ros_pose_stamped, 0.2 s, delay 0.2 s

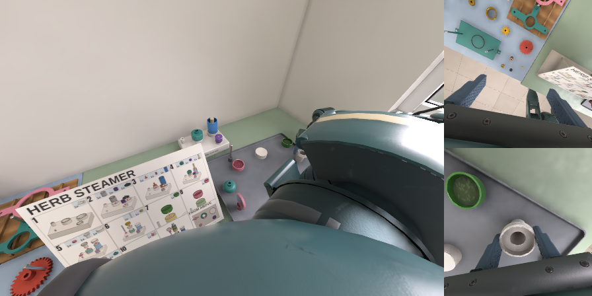R 175 -657 53, 1 0 -100, -90 -43 0, 55. L 437 367 434, 0 0 -100, 0 -100 0, 110. Base. Head -43 46. Camera 88 -55 576, 51 -48 -72, -68 -73 0
right_pose: {position: {x: 0.1747, y: -0.6574, z: 0.0533}, orientation: {x: -0.846, y: 0.533, z: -0.003, w: 0.001}}
right_gripper: {position: 0.0546}
left_pose: {position: {x: 0.4375, y: 0.3669, z: 0.4342}, orientation: {x: -1.000, y: 0.000, z: 0.000, w: 0.000}}
left_gripper: {position: 0.1100}
base: {forward: 0.0000, left: 0.0000, turn_left: 0.000}
head: {pan: -0.749, tilt: 0.798}

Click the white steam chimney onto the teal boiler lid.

right_pose: {position: {x: 0.2301, y: -0.6211, z: 0.0767}, orientation: {x: -0.846, y: 0.533, z: -0.003, w: 0.000}}
right_gripper: {position: 0.0447}
left_pose: {position: {x: 0.4378, y: 0.3674, z: 0.4342}, orientation: {x: -1.000, y: 0.000, z: 0.000, w: 0.000}}
base: {forward: -0.0001, left: -0.0001, turn_left: 0.000}
